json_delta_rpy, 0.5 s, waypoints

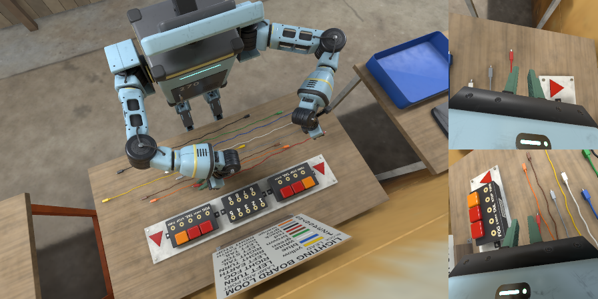R 509 -171 976, 3 -67 -74, -98 12 -14, 20. L 503 432 975, 23 60 -77, 97 -22 12, 20. Base. Camera 689 -137 1885, -30 13 -95, 40 91 0

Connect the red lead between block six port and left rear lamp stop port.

{"right": {"position": {"x": -9.8, "y": 32.7, "z": -67.5}, "rotation": {"roll": -7.2, "pitch": 9.0, "yaw": -5.3}}, "left": {"position": {"x": -5.5, "y": 33.5, "z": -65.6}, "rotation": {"roll": 11.7, "pitch": 3.7, "yaw": 12.8}}}
